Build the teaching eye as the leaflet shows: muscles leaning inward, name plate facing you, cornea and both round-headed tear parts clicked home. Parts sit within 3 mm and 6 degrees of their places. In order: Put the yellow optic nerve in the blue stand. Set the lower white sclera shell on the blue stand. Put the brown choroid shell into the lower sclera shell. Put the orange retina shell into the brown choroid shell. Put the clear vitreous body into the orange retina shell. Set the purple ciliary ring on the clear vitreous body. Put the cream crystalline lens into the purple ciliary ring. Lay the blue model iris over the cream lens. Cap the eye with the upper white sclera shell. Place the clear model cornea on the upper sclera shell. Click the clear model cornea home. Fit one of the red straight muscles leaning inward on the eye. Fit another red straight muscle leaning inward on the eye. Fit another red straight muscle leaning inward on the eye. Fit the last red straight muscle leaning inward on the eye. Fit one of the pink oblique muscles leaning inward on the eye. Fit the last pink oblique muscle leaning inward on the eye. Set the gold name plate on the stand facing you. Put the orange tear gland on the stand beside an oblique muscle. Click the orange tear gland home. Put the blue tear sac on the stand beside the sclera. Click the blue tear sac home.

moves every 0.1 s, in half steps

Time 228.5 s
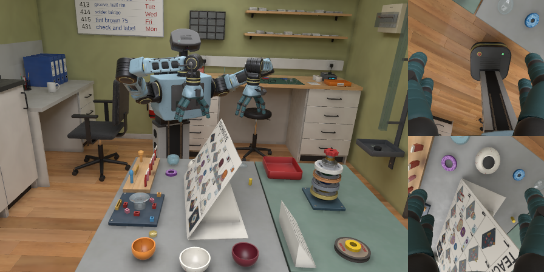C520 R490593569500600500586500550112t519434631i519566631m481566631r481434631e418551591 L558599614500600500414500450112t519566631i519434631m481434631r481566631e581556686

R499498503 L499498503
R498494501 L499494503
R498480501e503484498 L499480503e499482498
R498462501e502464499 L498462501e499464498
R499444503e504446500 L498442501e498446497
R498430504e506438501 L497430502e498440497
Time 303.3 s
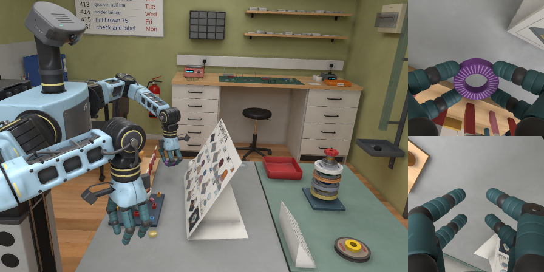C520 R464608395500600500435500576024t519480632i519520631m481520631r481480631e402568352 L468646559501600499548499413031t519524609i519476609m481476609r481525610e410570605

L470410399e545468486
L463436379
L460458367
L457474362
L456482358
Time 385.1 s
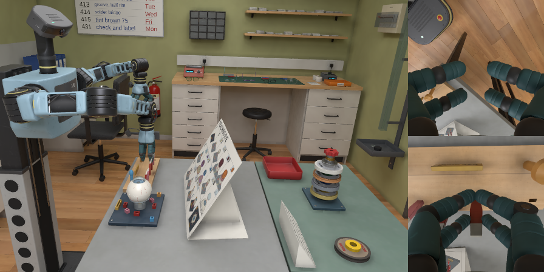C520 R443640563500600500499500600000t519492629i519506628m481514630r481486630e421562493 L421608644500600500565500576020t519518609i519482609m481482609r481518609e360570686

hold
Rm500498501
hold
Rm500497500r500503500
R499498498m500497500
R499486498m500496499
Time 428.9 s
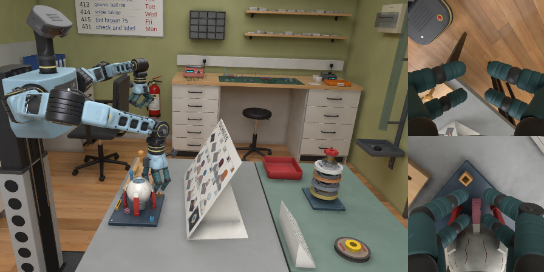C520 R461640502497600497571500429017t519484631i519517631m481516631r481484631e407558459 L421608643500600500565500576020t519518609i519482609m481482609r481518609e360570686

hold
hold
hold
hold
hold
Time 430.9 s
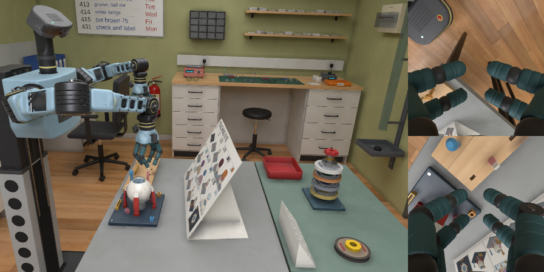C520 R450627527501600497563502577018t519483631i519517631m481517631r481483631e410553465 L421608643500600500565500576020t519518609i519482609m481482609r481518609e360570686

R457512564504378502500e519514526
R462518557504396502500e518512529
R469522545504420502500
R479520527504450502500
R488512515503474501500
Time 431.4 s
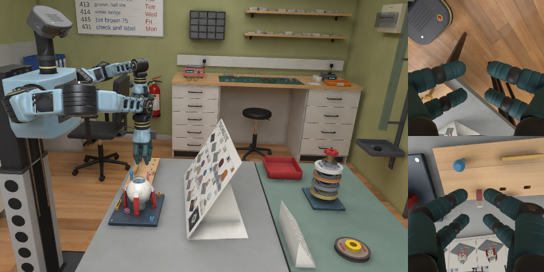C520 R443631537500600499503501600018t519483631i519517631m481517631r481483631e413555470 L421608644500600500565500576020t519518609i519482609m481482609r481518609e360570686

hold
hold
hold
hold
R498516497
R500534496500502500500
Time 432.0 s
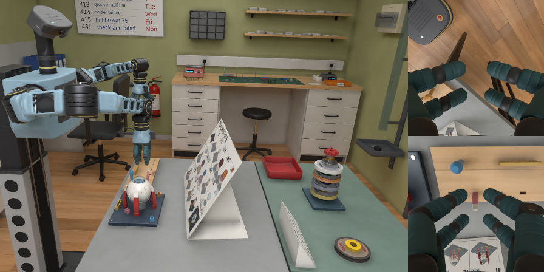C520 R443632538500600500499500600018t519483631i519517631m481517631r481483631e413556470 L421608644500600500565500576020t519518609i519482609m481482609r481518609e360570686

R500550496
R498556497
R498550497
R496540498
R497524499
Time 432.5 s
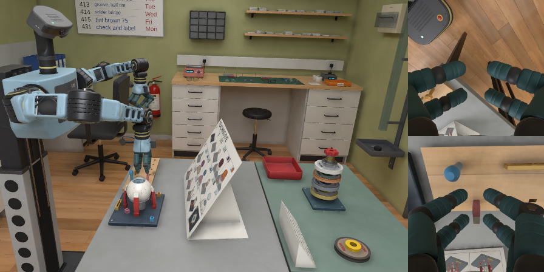C520 R443640538500600500499500600018t519483631i519517631m481517631r481483631e415560471 L421608644500600500565500576020t519518609i519482609m481482609r481518609e360570686

hold
R499504498
Rt500504500i500494500m500495500r500504500
hold
Rt500504500m500495500r500504500
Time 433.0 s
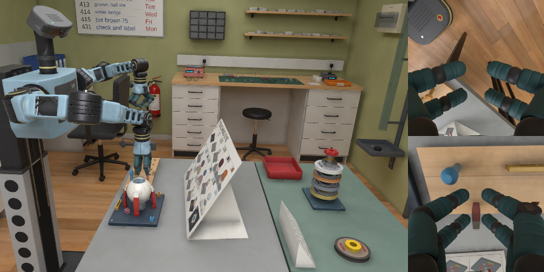C520 R443643538500600500499500600013t519485631i519514631m481515631r481485631e415561471 L421608644500600500565500576020t519518609i519482609m481482609r481518609e360570686

Rt500500501i500498499m500499500r500501500
Rt500503499i500494497m500494498r500505498
Rt500506498i500489496m500490496r500510496
Rt500507497i500490496m500489495r500511496
hold
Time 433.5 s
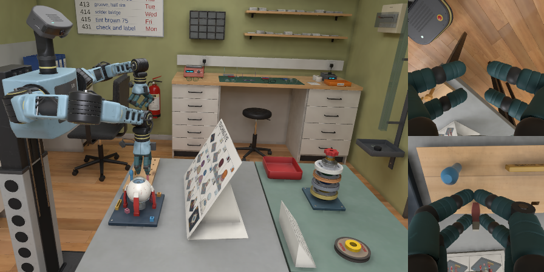C520 R443643538500600500499500600000t519491629i519504628m481511630r481488630e415561471 L421608644500600500565500576020t519518609i519482609m481482609r481518609e360570686

Rt500500499i500499500m500494498r500506498
Rt500498501i500502501m500497499r500503499
hold
Rt500501500i500500499m500495498r500505498
Rt500504498i500495497m500490496r500510496
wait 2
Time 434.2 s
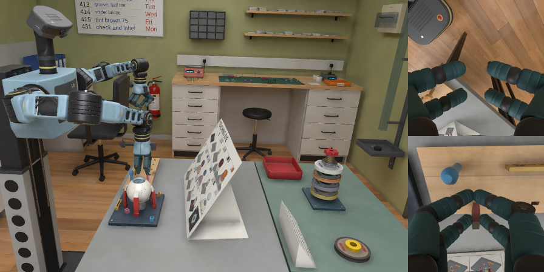C520 R443643538500600500499500600000t519491629i519504628m481511631r481488630e415561471 L421608644500600500565500576020t519518609i519482609m481482609r481518609e360570686

R496486498t500498501i500502502m500497499r500503499
R498470497
R498448497500496500500i500502501e492472491
R497430492500492500500t500502499i500497498m500492497r500508497e488464489
R496406482500486500500t500504499i500494497m500490496r500510496e480458475
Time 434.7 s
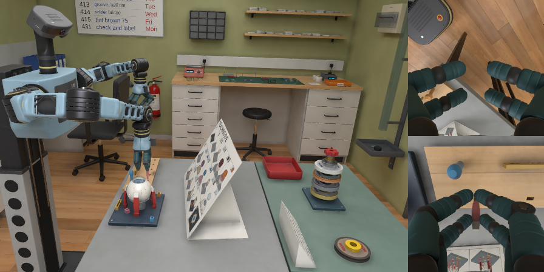C520 R443637538500600500498500600000t519490630i519505629m481511631r481488631e414558470 L421608643500600500565500576020t519518609i519482609m481482609r481518609e360570686

R494386464500480500500t500504499e469454461
R491378440502474499500t500503499e453458440
R487382414502468499500t500498501i500503501m500497499r500503499e439464425
R485398389501464497500e425476413
R484414371499462498500i500502501
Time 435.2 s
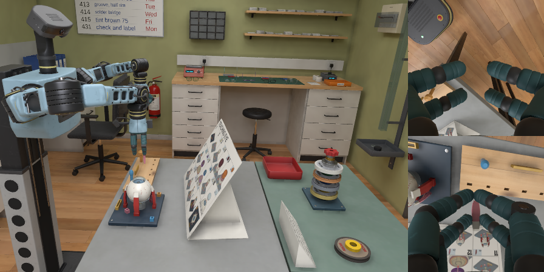C520 R441615526501600501481499598000t519490630i519506629m481511631r481488631e405550459 L421608644500600500565500576020t519518609i519482609m481482609r481518609e360570686

R482430361499460498500t500502499i500496499m500492497r500508497
R480442355500458500500t500504498i500494497m500490495r500510496
R480454350499458498500
R480468347497458499500i500496498
R480494350497458499500t500498501i500503501m500497499r500503499e400540437
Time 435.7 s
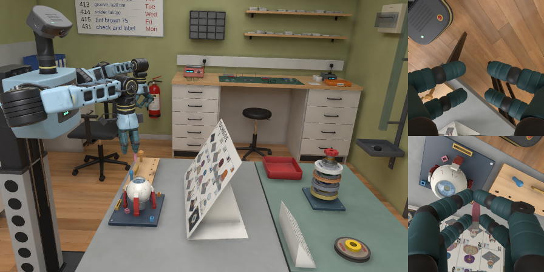C520 R439604499503600502456499590000t519491629i519504628m481511630r481488631e386554441 L421608643500600500565500576020t519518609i519482609m481482609r481518609e360570686

R480526357497460499500e408544451
R482570384497462499500
R487604414499466498500t500502499i500497499m500492497r500508497
R492626449499472498500t500504498i500494498m500490496r500510496
R496628474499476498500
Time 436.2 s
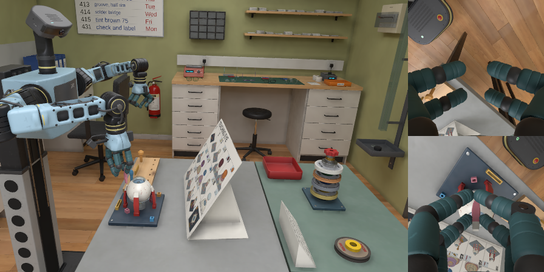C520 R436614479503600503437499578000t519490630i519505629m481511630r481488631e372563434 L421607643500600500565500576020t519518609i519482609m481482609r481518609e360570686

R498610489
R499582498t500498501i500503501m500497499r500503499
R498552501497496499500
hold
Rt500502499i500497499m500492497r500508497
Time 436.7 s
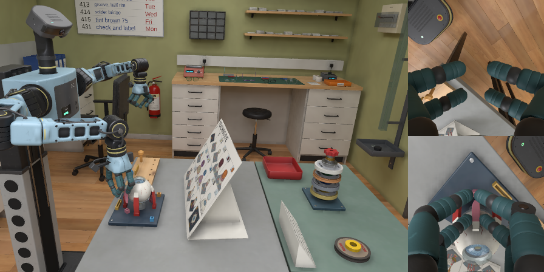C520 R436632477503600502430500572001t519489630i519506629m481511631r481488631e372566434 L421607643500600500565500576020t519518609i519482609m481482609r481518609e360570686

Rt500504498i500494497m500490496r500510496
hold
hold
R497508499t500498501i500503501m500497499r500503499
R498516501
R498528501i500502501
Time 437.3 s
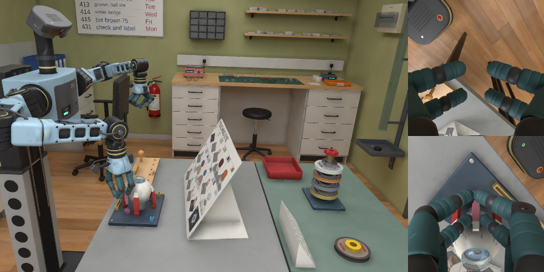C520 R436633477503600502430501572000t519490630i519506629m481511631r481488631e372566434 L421607643500600500565500576020t519518609i519482609m481482609r481518609e360570686

R498534501t500502499i500497499m500492497r500508497
R497528499t500504498i500494497m500490495r500510495
R497518499i500494498r500510496
R497510499m500490496
R498506501t500498501i500503501m500497499r500503499
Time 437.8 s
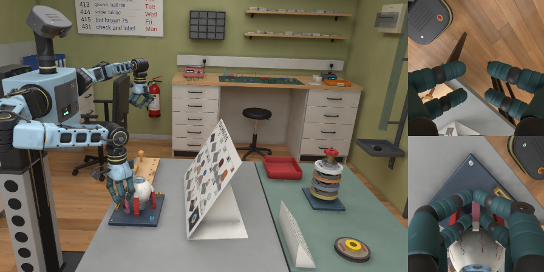C520 R436638477503600502430501572000t519491629i519504628m481511630r481489630e373567434 L421607643500600500565500576020t519518609i519482609m481482609r481518609e360570686

R498510501i500503501
R498514501r500503499
Rt500502499i500497499m500492497r500508497
R497508499t500504499i500494498m500490496r500510496
Rt500504499
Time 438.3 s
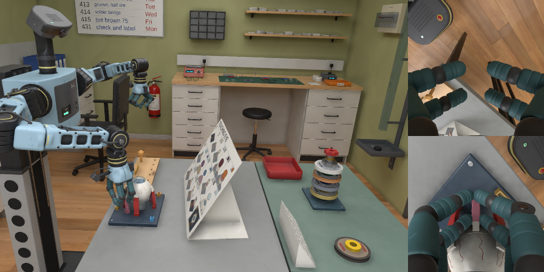C520 R436640477503600502430501572000t519490629i519505629m481511630r481488631e373568434 L421607643500600500565500576020t519518609i519482609m481482609r481518609e360570686

Rt500503499i500496498
Rt500498501i500503501m500497499r500503499
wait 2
Rt500498500i500503501m500499499r500501499
Rt500496500i500507501m500502500r500498500
Rt500495501i500510502m500505501r500496501
Rt500496501
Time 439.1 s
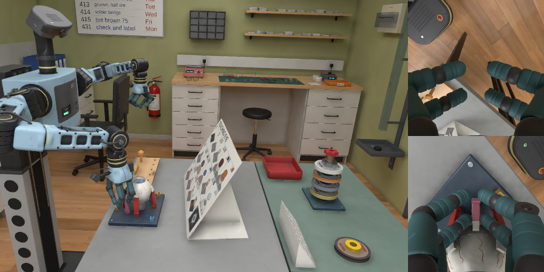C520 R436640477503600502430501572010t519486631i519512630m481513631r481486631e373568434 L421607643500600500565500576020t519518609i519482609m481482609r481518609e360570686

Rm500503500r500497500
hold
Ri500501500
hold
hold
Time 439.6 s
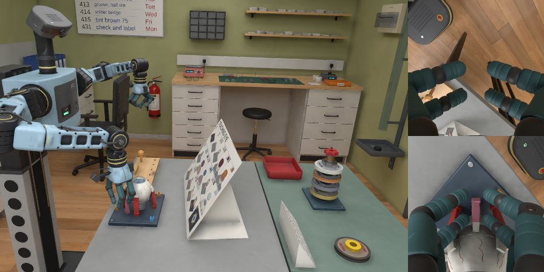C520 R436640477503600502430501572016t519484631i519516631m481516631r481483631e373568434 L421607643500600500565500576020t519518609i519482609m481482609r481518609e360570686

hold
hold
hold
hold
hold
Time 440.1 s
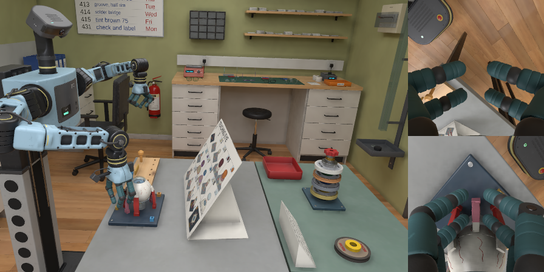C520 R436640477503600502430501572016t519484631i519516631m481516631r481483631e373568434 L421607643500600500565500576020t519518609i519482609m481482609r481518609e360570686

hold
hold
hold
hold
hold
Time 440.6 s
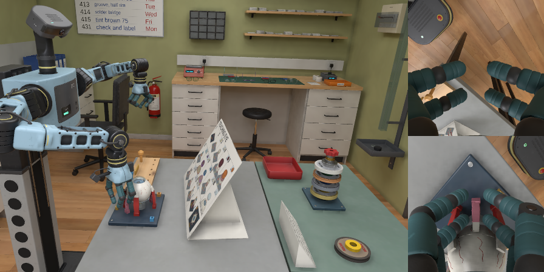C520 R436640477503600502430501572016t519484631i519516631m481516631r481483631e373568434 L421607643500600500565500576020t519518609i519482609m481482609r481518609e360570686

hold
R491488494t500490500i500509500m500510500r500491500
R486472490t500478500i500521500m500521500r500479500
R484444489500502500500t500472500i500529500m500528500r500472500
R483420496501504502500m500522500
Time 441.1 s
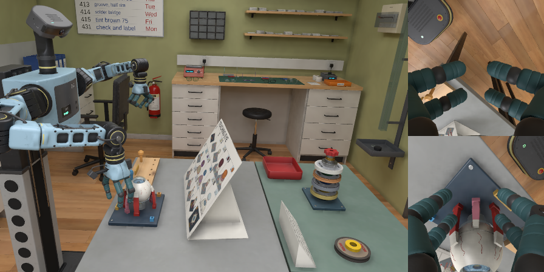C520 R435637476503600502430501572053t519464632i519533632m481533631r481467631e371568433 L421608643500600500565500576020t519518609i519482609m481482609r481518609e360570686

R481404519501512502500i500513499
R476400545500518504500e510474505
R470416577500524507500e532468510
R463438603498528508500e555462520
R461464623499534510500e572460528
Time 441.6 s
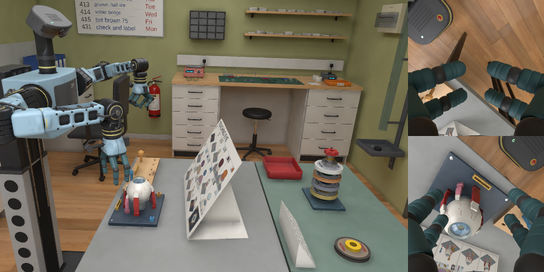C520 R430619487500600501441499580076t519454631i519546631m481546631r481454631e373563434 L421607643500600500565500576020t519518609i519482609m481482609r481518609e360570686

R461486637499538510500e589458541
R465504649499542510500e608454560
R472516659497544511500e625458580
R480524661497544511500e631464600
R488530658497544511500
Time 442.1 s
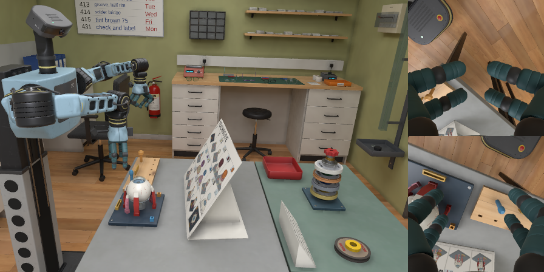C520 R425621516494600499465498594076t519454631i519546631m481546631r481454631e393555446 L421607643500600501565500576020t519518609i519482609m481482609r481518609e360570686

R495534654499542510500
R501538650499540510500
R505542645499536510500e590508630
R508548638498534508500
R510550626499528506500
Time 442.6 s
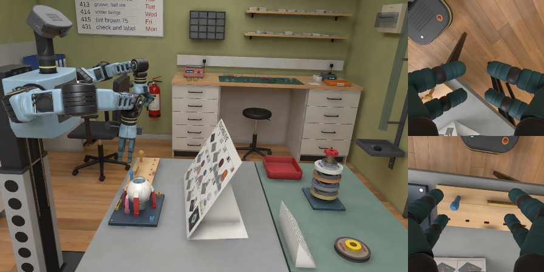C520 R426627541487599499487500599076t519454631i519546631m481546631r481454631e413554470 L421607643500600501565500576020t519518609i519482609m481482609r481518609e360570686

R510554607499524503500
R506550578501516502500
R504544552501512502500
R502532527
hold
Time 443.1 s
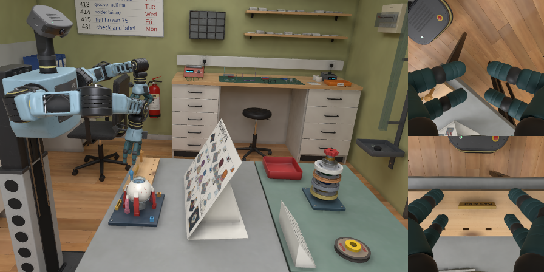C520 R427636556485599499499501600076t519454631i519546631m481546631r481454631e419560485 L421608644500600500565500576020t519518609i519482609m481482609r481518609e360570686

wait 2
R497500499
hold
R496502498
R496516498
R496534498
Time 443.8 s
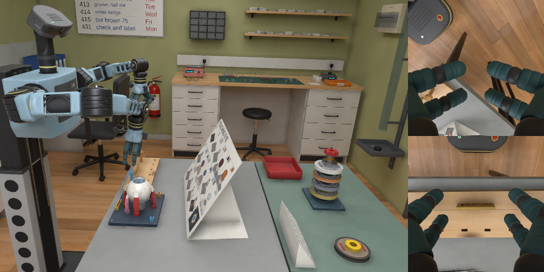C520 R427638557485599500499500600076t519454631i519546631m481546631r481454631e419561485 L421608644500600500565500576020t519518609i519482609m481482609r481518609e360570686

R496548498e504518510
R498554497
R496550498
R498540497
R499524498
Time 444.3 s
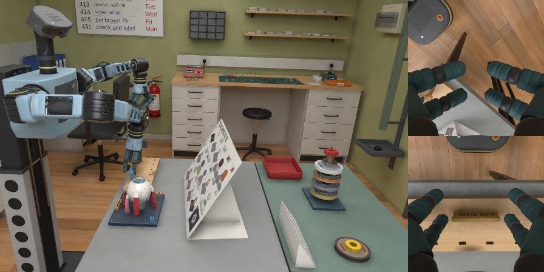C520 R427647557485599500499500600076t519454631i519546631m481546631r481454631e420565487 L421608644500600500565500576020t519518609i519482609m481482609r481518609e360570686

R499512498
hold
Rt500504500i500495500m500495500r500505500
hold
Rt500504500i500494500r500505500
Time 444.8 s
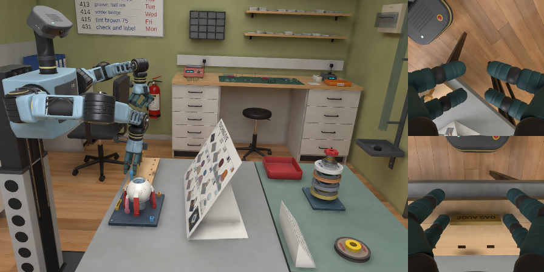C520 R427649557485599500499500600071t519456631i519543631m481543631r481457631e420566487 L421608644500600500565500576020t519518609i519482609m481482609r481518609e360570686

Rt500504500i500496500m500496500r500504500
Ri500495500m500495500r500505500
Rt500506500i500490500m500490500r500511500
Rt500509499i500485499m500484499r500516499
Rt500500499i500502500m500498500r500501500
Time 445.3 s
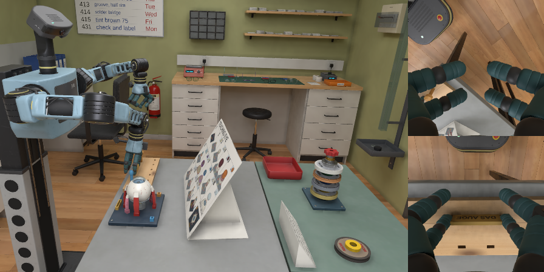C520 R427649557485599500499500600052t519464631i519533631m481540631r481460631e420566487 L421608644500600500565500576020t519518609i519482609m481482609r481518609e360570686

Rt500497500r500501500
hold
hold
Rr500503500
Rm500497499
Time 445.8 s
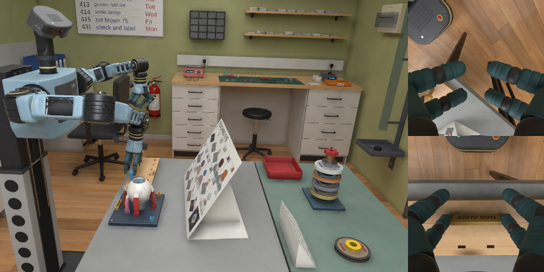C520 R427649557485599500499500600061t519461631i519539631m481541631r481459631e420566487 L421608644500600500565500576020t519518609i519482609m481482609r481518609e360570686

R498496497r500504500
R498486497m500496499
R498470497m500496500
R498452497r500505500
R497434495m500496500
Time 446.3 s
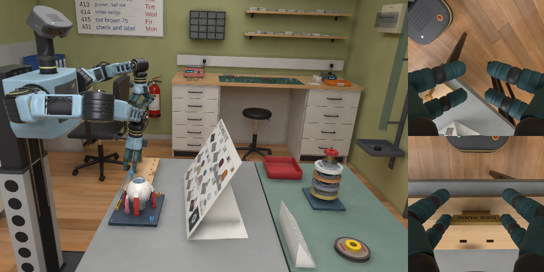C520 R427644556485599500499500600061t519461631i519539631m481541631r481459631e420564486 L421608644500600500565500576020t519518609i519482609m481482609r481518609e360570686

R497412488m500495500e490454480
R496396474r500505500e483444466
R494398445
R489414415500500500500m500494500r500506499
R487448384
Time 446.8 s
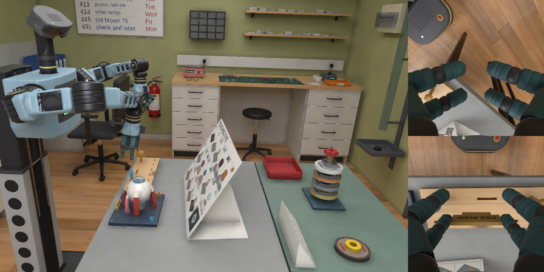C520 R427628550486599500499500600061t519461631i519539631m481540631r481460631e416555478 L421608644500600500565500576020t519518609i519482609m481482609r481518609e360570686

R485478366500502500500
R483502355r500506500e428506377
R483514351m500493500e418514379
R485522351r500507500e411520388
R490526351m500493501e405526397
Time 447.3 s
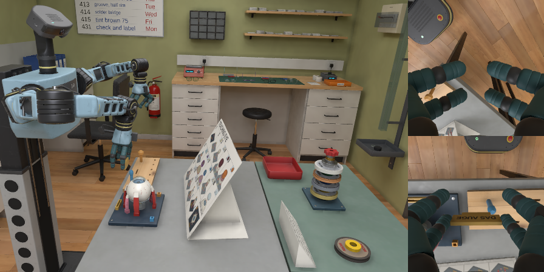C520 R424627521486599501500499600061t519461631i519539631m481540631r481460631e403556454 L421608643500600500565500576020t519518609i519482609m481482609r481518609e360570686

R494530351e400528407
R500534352498502501500m500492500e402532422
R502536362m500492500
R504538377r500508500
R504540408
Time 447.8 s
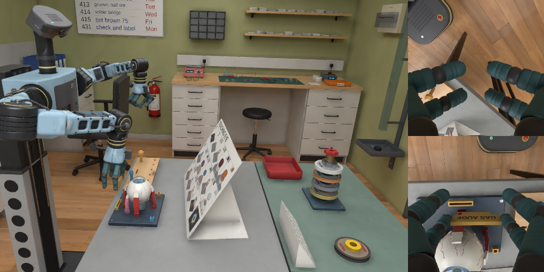C520 R425632497486599502501499600061t519461631i519539631m481540632r481460631e384562439 L421607643500600500565500576020t519518609i519482609m481482609r481518609e360570686

R502542440m500492499
R500532469m500491499
R499518487
R497508495499500498500r500509500
R498502497
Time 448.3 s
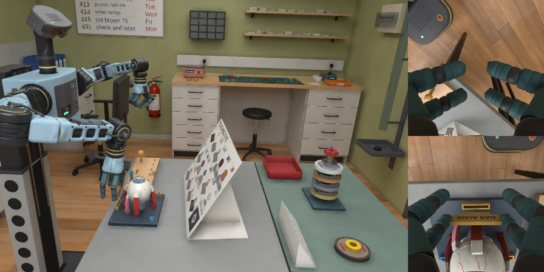C520 R425638490486599501501499600061t519461631i519539631m481540631r481460631e380564437 L421608643500600500565500576020t519518609i519482609m481482609r481518609e360570686

R497500499
Rr500510500
R498500501m500491499
R498508501
R498516501r500510499
R497528499500498500500
